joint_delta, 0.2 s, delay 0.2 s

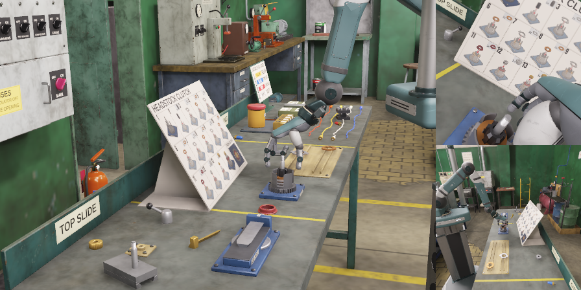R joints -81 43 124 -27 23, 113 498 80, -22 11 -97, 46 89 0, 49, tips 15 3 125, 15 90 125, 7 43 74. Torso joints 778. Base. Camera -1414 890 543, 96 -13 -25, -14 -99 -2

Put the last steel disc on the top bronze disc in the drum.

R593474525515424501t500500500i500501500m500500500 B500500500
